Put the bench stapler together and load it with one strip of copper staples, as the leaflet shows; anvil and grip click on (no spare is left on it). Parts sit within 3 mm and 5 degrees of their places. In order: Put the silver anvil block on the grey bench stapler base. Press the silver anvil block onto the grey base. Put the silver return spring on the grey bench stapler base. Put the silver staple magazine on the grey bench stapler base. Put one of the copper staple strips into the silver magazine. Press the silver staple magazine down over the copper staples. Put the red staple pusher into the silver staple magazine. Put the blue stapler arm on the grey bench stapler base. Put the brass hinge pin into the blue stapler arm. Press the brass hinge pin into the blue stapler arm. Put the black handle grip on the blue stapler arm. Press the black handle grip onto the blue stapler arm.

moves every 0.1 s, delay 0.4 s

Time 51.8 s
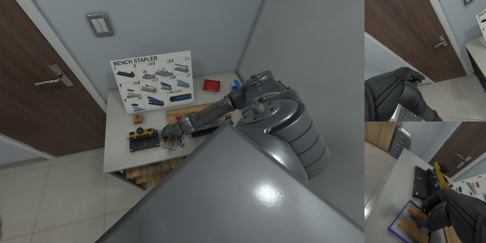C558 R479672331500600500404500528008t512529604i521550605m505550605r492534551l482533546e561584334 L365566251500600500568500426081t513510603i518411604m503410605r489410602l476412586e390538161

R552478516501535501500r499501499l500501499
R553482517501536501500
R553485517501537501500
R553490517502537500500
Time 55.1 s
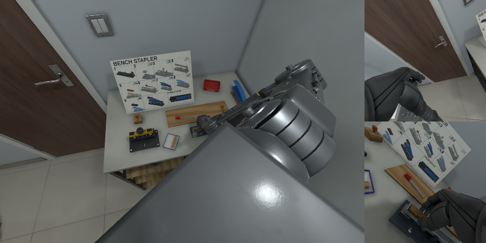C558 R521665345501600505478495597008t512529605i520550606m505550605r492536547l482535543e580570328 L365567252500600500568500426081t513510603i518411604m503410605r489410602l476412586e390538161

hold
hold
hold
Rt501506498i500497499m500497499
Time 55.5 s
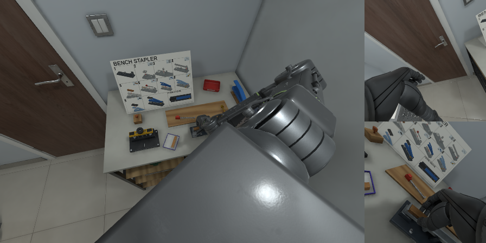C558 R521665345501600505478496597008t512529605i520550606m505550605r492536547l482535543e580571328 L364567252500600500568500426081t513510603i518411604m503410605r489410602l476412586e390538161

R501499500t501500500i500500501m500499500
Rt500499500i500501500m500501500
Rt500499500i500502500m500502500
Rt500498500i500503500m500503500
Rt500498500i500503500m500503500
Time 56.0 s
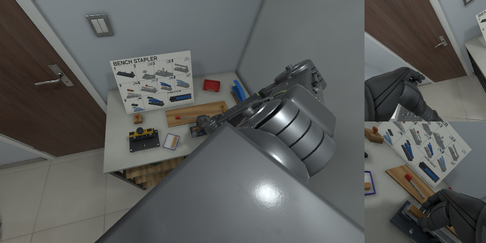C558 R521665345501600505478496597008t512529605i520550606m505550605r492536547l482535543e580571328 L364567252500600500568500426081t513510603i518411604m503410605r489410602l476412586e390538161

Rt500496499i500504499m500504500r500499503l500499503
Rm500502500
Rt500498500r500498506l501498505
R501497499499500500500t500496500i500504500m500504500r500500503l500500503
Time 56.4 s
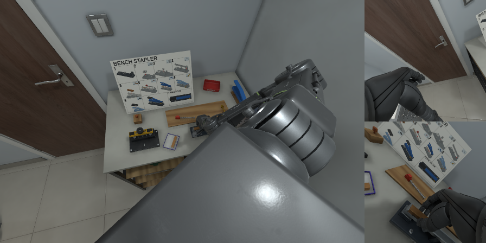C558 R521665345501600504478496597013t512526605i520552606m505552605r492536547l482535543e581570328 L365567252500600500568500426081t513510603i518411604m503410605r489410602l476412586e390538161

R501493500498500500500t500495500i500505500m500506500r500500503l500500502
R509490502497500501500r500500502l500500501
R521490506496500501500l500500501
R535492508l500500501
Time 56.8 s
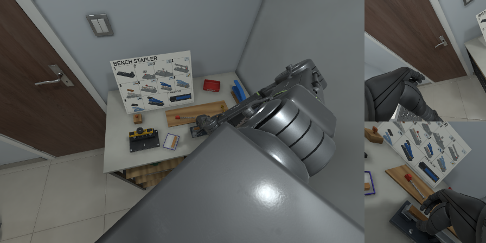C558 R521665345501600504478496597020t512523604i520556605m505555605r492535551l482534546e581570328 L365567252500600500568500426081t513510603i518411604m503410605r489410602l476412586e390538161

R545495510r500500501l500500501
R550498511
R552499511
R549502511r500499501
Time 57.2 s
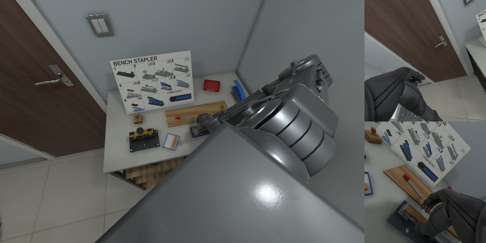C558 R523662345500600501478499598030t512518604i520560605m505561605r492534554l482534548e582566328 L365567252500600500568500426081t513510603i518411604m503410605r489410602l476412586e390538161

R543507509
R532512507
R519514503l501499501
R508512501
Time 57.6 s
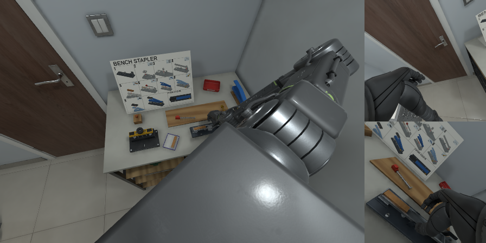C558 R538661349500600500478500598030t512518604i520561605m505561605r492534555l482534549e586555327 L364567252500600500568500426081t513510603i518411604m503410605r489410602l476412586e390538161

hold
R501503499
hold
hold
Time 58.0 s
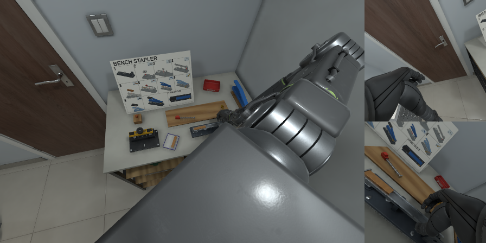C558 R550664352500600500478500597030t512518604i520561605m505561605r492533556l482533550e587553326 L364567252500600500568500426081t513510603i518411604m503410605r489410602l476412586e389538161

hold
hold
R501499498
R501499497
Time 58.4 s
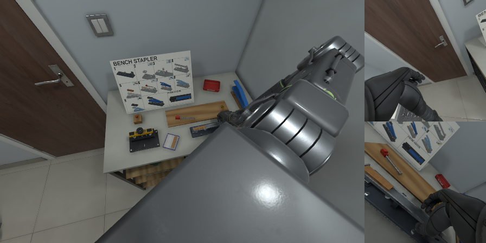C558 R551666352500600500478500598030t512518604i520561605m505561605r492533556l482533550e587555326 L364567252500600500568500426081t513510603i518411604m503410605r489410602l476412586e390538161

R501500496
R501500495
R501500495
hold
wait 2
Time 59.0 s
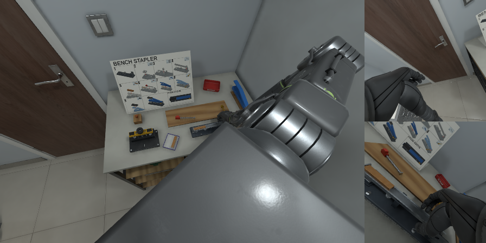C558 R551666351500600500478500598030t512518604i520561605m505561605r492533556l482533550e587555326 L364567252500600500568500426081t513510603i518411604m503410605r489410602l476412586e390538161

R501500500
R500499501
R500499503
R500499503
hold
R500500501
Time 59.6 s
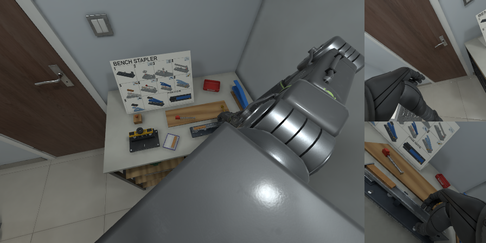C558 R551666350500600500478500598030t512518604i520561605m505561605r492533556l482533550e587555326 L364567252500600500568500426081t513510603i518411604m503410605r489410602l476412586e390538161

hold
hold
hold
hold
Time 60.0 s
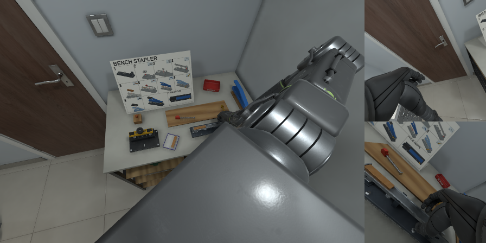C558 R551666351500600500478500598030t512518604i520561605m505561605r492533556l482533550e587555326 L364567252500600500568500426081t513510603i518411604m503410605r489410602l476412586e390538161

hold
R500499499
R500499498
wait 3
R500494499t500498500i500502500m500502500
R499487500
R495476501500501500500
R487468503500502500500
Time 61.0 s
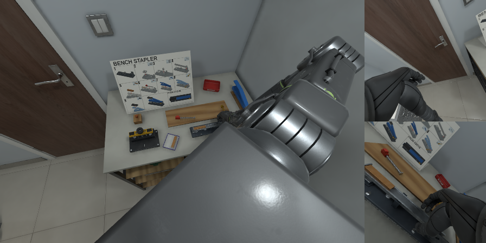C558 R551666351500600500478500598030t512518604i520561605m505561605r492533556l482533550e587555326 L364567252500600500568500426081t513510603i518411604m503410605r489410602l476412586e390538161

R468473507500504500500
R448483511500505500500
R434493514500507500500
R428499516500507500500
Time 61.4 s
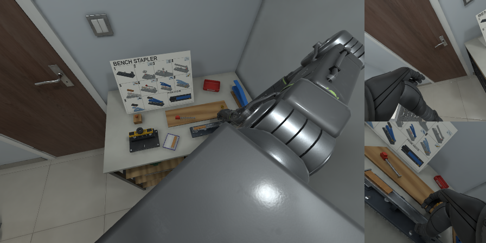C558 R550661352500600500478500598034t512516604i520563605m505563605r492533556l482533550e587551326 L364567252500600500568500426081t513510603i518411604m503410605r489410602l476412586e389538161

R426501516500508500500e473552513
R425502516500508500500e463554515
R425504516500507500500
R427506515500507500500
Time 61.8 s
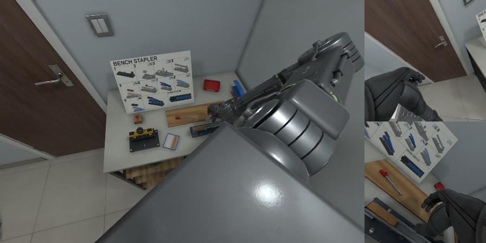C558 R536656355500600500484500599034t512516604i520563605m505563605r492533556l482533550e586553327 L364567252500600500568500426081t513510603i518411604m503410605r489410602l476412586e389538161

R437511513500506500500
R449515510500505500500
R467518506
R482516503501502501500
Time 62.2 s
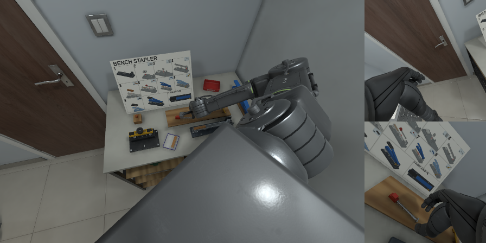C558 R511657361500600500493500600034t512516604i520563605m505563605r492533556l482533550e575571331 L364566252500600500568500426081t513510603i518411604m503410605r489410602l476412586e390538161

R493510501
R499505500
hold
hold
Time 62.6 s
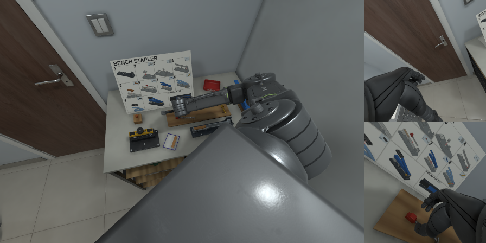C558 R492662365501600499499501600034t512516604i520563605m505563605r492533556l482533550e561584333 L365567251500600500568500426081t513510603i518411604m503410605r489410602l476412586e390538160

hold
hold
hold
hold
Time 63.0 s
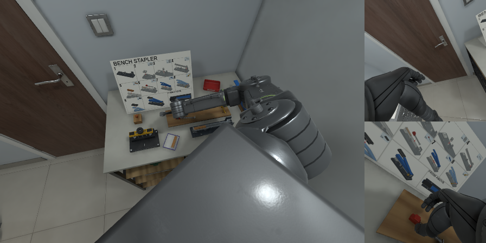C558 R491664366500600500500500600034t512516604i520563605m505563605r492533556l482533550e559587333 L365566251500600500568500426081t513510603i518411604m503410605r489410602l476412586e390538161

R501499500
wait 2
R501507501t501505500i500496500m500495500
R502514501
R502520501t500505500i500496500m500495500
R501521500t500504500i500496500m500495500
R500515499t500504500i500496500m500495500
Rt500504500i500496500m500495500
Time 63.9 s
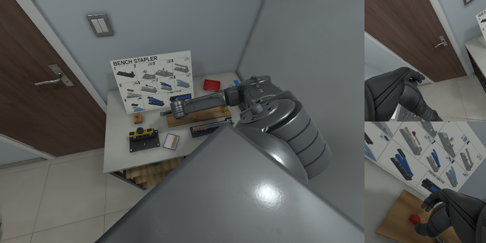C558 R491665366500600500500500600032t512517604i520562605m505562605r492533556l482533550e559587333 L365567251500600500568500426081t513510603i518411604m503410605r489410602l476412586e390538161

R501502499t500504500i500496500m500495500
Rt500504500i500496500m500495500
Rt500504500i500496500m500495500
Rt500504500i500496500m500495500
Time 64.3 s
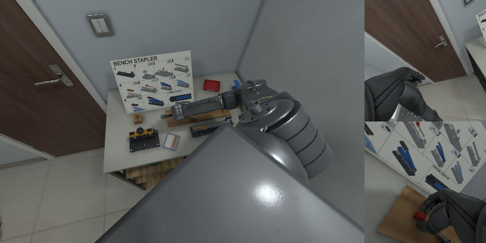C558 R491671366500600500500500600020t513523604i520556605m505555605r492533556l482533550e557590332 L365567251500600500568500426081t513510603i518411604m503410605r489410602l476412586e390538160

Rt500499500i500496500m500501500
Ri500495500m500501499
Rt500506498i499499499m500496498
Rt501512497i499498499m500494498r500500498l500500498
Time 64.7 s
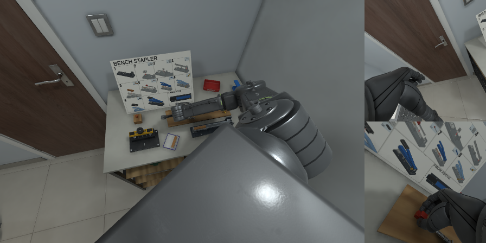C558 R491672366500600500500500600011t513527605i520552605m505550606r492533556l482533550e556591331 L365567251500600500568500426081t513510603i518411604m503410605r489410602l476412586e390538161

Rt501516495i499497498m500493497
Rt501514496m500493498r500500497l501500498
R501497499t501512496i499495498l501500498
R502492499t501511497r500500498e501494504
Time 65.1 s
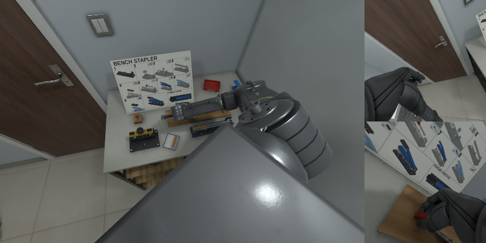C558 R491672366500600500500500600010t513526605i520549606m505549605r492533556l482533550e556590331 L365567251500600500568500426081t513510603i518411604m503410605r489410602l476412586e390538161

R507484497500499500500i499496499r500500498l500500498
R515476494500498500500r500500498l500500498
R527471488500496500500t500511497m499494497r500500498
R543470481500494501500r500500498l500500498
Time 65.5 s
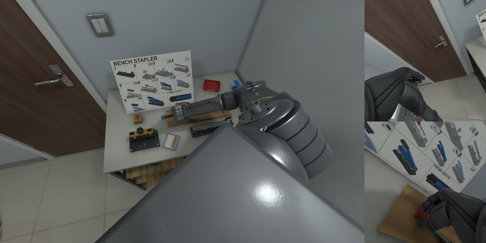C558 R491672366500600500500500600008t513528604i520550605m506549606r492533553l483533548e556590331 L365567251500600500568500426081t513510603i518411604m503410605r489410602l476412586e390538161

R555471476500492501500
R562472472500491501500
R564474471499490500500t500510497r500501499l500501499
R564476470499490500500
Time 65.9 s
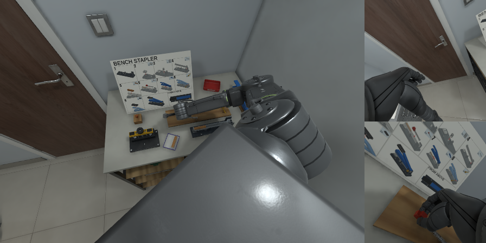C558 R494667365500600500499500600008t513528605i520550605m506549606r492533551l482533546e562585333 L365567251500600500568500426081t513510603i518411604m503410605r489410602l476412586e390538160

R558485473499491500500
R546501478499493501500
R531513485499495500500r499501499l500501499
R517518492
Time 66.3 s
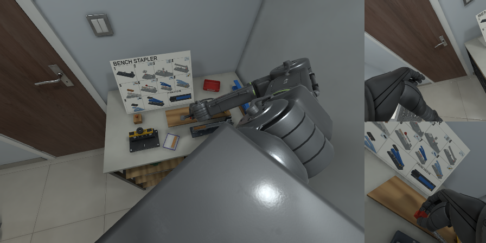C558 R513656356499600501488499599008t513528605i520550605m506549606r492533549l482533544e578568330 L365566251500600500568500426081t513510603i518411604m503410605r489410602l476412586e390538161

R508515496
hold
Rm499493497r500501499
hold
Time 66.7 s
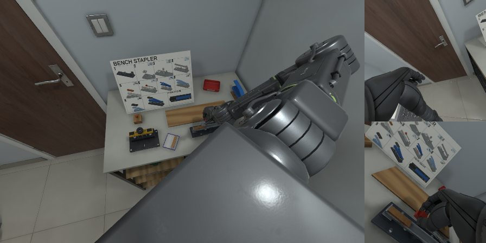C558 R528654349498600500480500598008t513528605i520550605m506549606r492534549l482534543e586555327 L364566252500600500568500426081t513510603i518411604m503410605r489410602l476412586e390538161

hold
hold
R501500500498499500500
R501501501495498500500
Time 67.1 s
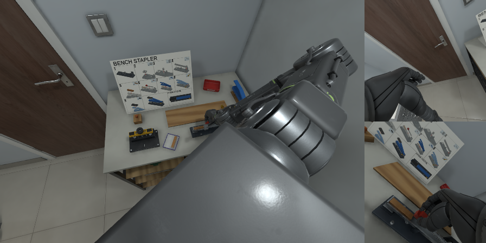C558 R531658348499600499478500598008t513528605i520550605m506549606r491535548l482535543e585557327 L364567252500600500568500426081t513510603i518411604m503410605r489410602l476412586e390538161

R501502502491496501500
R501503502489495501500
R501502502489495501500
R501502501491496500500t499510497i500497499r500501500
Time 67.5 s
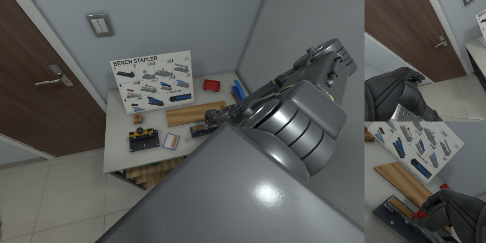C558 R531658348499600499478501598008t513528605i520550605m505548606r491535547l482535542e585557327 L364566252500600500568500426081t513510603i518411604m503410605r489410602l476412586e390538161

R500503500
R500504500
R500504500499498500500
R501502500500496500500
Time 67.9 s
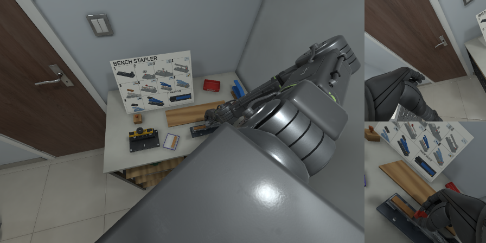C558 R532659348499599488473511596008t513528605i520550605m505548606r491535547l482535542e586555327 L364566252500600500568500426081t513510603i518411604m503410605r489410602l476412586e390538161

R501501501500495500500
R502501501501495501500
R505501500502497501500
R507502499503499501500
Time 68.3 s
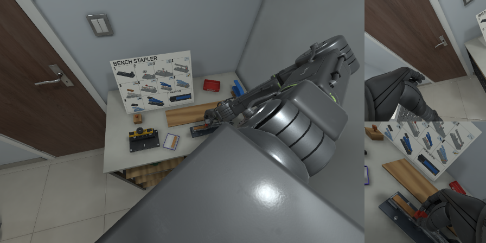C558 R532661348499599483471516594008t513528605i520550605m505549606r491536547l482535542e585555327 L364566252500600500568500426081t513510603i518411604m503410605r489410602l476412586e390538161

R505503499503501499500
R502504499501502496500
R500504499500503496500
R500503501500503497500
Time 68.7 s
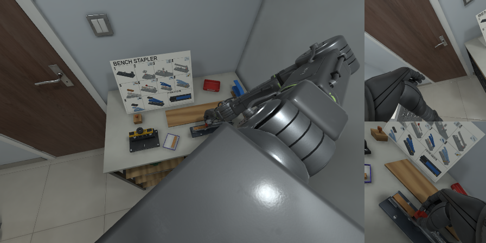C558 R532661349499599484466515593008t513528605i520550605m505548606r491536547l482535542e586555327 L365566252500600500568500426081t513510603i518411604m503410605r489410602l476412586e390538161

R500502501501504498500t498509497m500493496
R501501501503503499500
R501501499507502500500
R502502497511500500500
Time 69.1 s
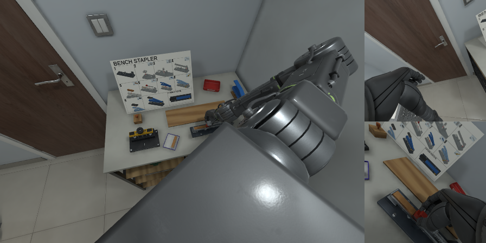C558 R533663349502599485468515594008t513528605i520550605m505548606r491536547l482535542e585556327 L365567252500600500568500426081t513510603i518411604m503410605r489410602l476412586e390538161

R501502495513499500500
R501502495513499501500
R501501496509499501500
hold
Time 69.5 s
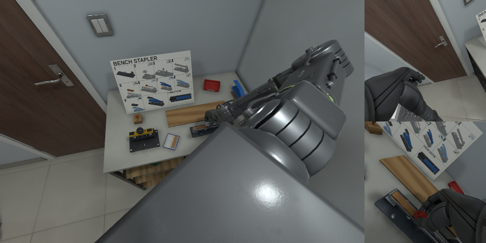C558 R533663349503599488471512595009t513527605i520550605m506548605r491536547l482535542e585558327 L365566252500600500568500426081t513510603i518411604m503410605r489410602l476412586e390538161

hold
hold
hold
Rt499505499i500499500m500497499
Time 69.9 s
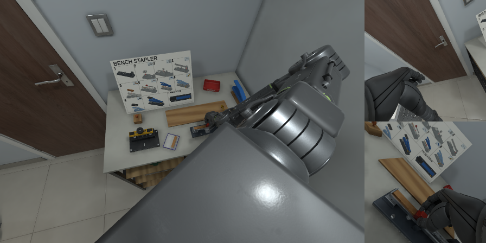C558 R533664348502600502471499596009t513527605i520550605m506548605r491536547l482535542e585561327 L365567252500600500568500426081t513510603i518411604m503410605r489410602l476412586e390538161

R501499499t501500500i500500501m500499500
Rt500499500i500501500m500501500
Rt500498500i500502500m500502500
Ri500502499m500502499
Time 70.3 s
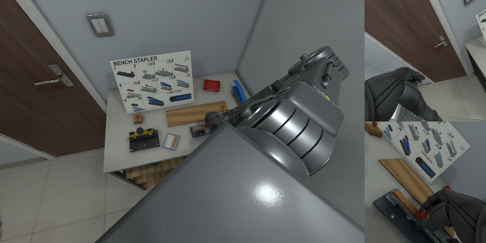C558 R533664348502600503470498595009t513527605i520550605m506548605r491536547l482535542e585561327 L365567252500600500568500426081t513510603i518411604m503410605r489410602l476412586e390538161

Rt499497500i500503500m500503500
Rt499495500i500505500m500507500r500498502l500499501
Rt499496500i500505500r500499503l500499504
Rr500498506
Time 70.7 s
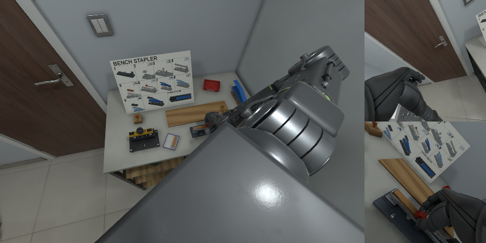C558 R533664348502600503470498595012t514525605i520551606m506550606r491536547l482535542e585561327 L365566252500600500568500426081t513510603i518411604m503410605r489410602l476412586e390538161

Rl501499505
R500499499r500500502
Rr500500502l500499503
hold
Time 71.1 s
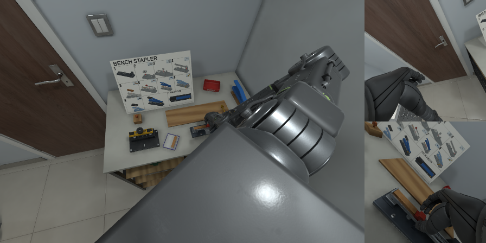C558 R533664348502600503470498595022t513521605i520556605m506556605r492535549l482534544e585561327 L364566252500600500568500426081t513510603i518411604m503410605r489410602l476412586e390538161

Rr500500502l500500501
Rt500501500
Rr500500501
hold
R500497499t500495500i500505500m499505500
R500492499t500489500i500511500m499511500
R503483502500503500500t500486500i500514500m500514500
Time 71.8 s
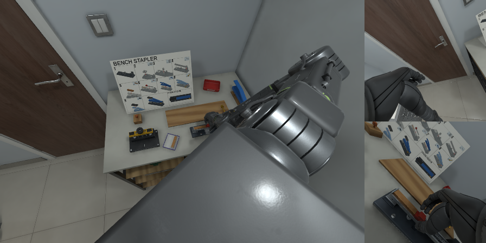C558 R533664348502600503470498595023t513521605i520557605m506557605r492534555l482533550e585561327 L364566252500600500568500426081t513510603i518411604m503410605r489410602l476412586e390538161

R509474506500507500500
R518472514500514500500
R528477523500522500500m500502500
R536484531500529501500
R541490535500533501500
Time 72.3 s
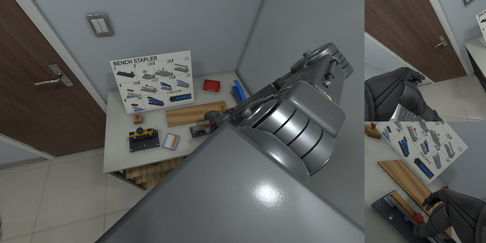C558 R533660348502600503472498596047t513510605i520569605m505569605r492534555l482533550e585559327 L364566252500600500568500426081t513510603i518411604m503410605r489410602l476412586e390538161

R543492536500535501500
R543493536500536500500
R543492536500536500500
R544493536500535500500
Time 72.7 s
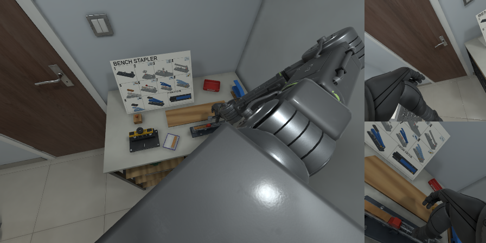C558 R542653356502600502497498600053t513506605i520572605m506572605r492534555l482533550e587550327 L364566252500600500568500426081t513510603i518411604m503410605r489410602l476412586e390538161

R543493536500535501500
R543495536500535501500
R543497536500535500500
R543498536501535500500
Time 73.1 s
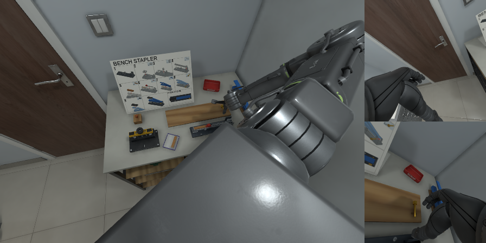C558 R557651368502600501538499593053t513506605i520572605m505573605r492534555l482533550e587547326 L364566252500600500568500426081t513510603i518411604m503410605r489410602l476412586e390538161

R543500536501535500500
R543502536501535500500
R539506533501533500500
R534511528500528500500
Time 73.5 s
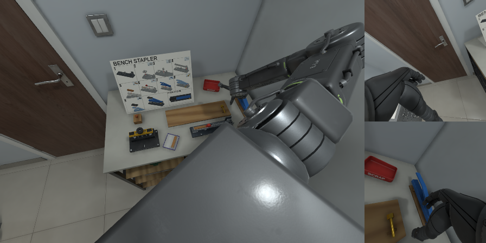C558 R571650381501600500571499570053t513506605i520572605m505573605r492534555l482533550e586548327 L364566252500600500568500426081t513510603i518411604m503410605r489410602l476412586e390538161

R525514520500521500500e479533510
R516516511500513500500
R508513505501507499500
hold
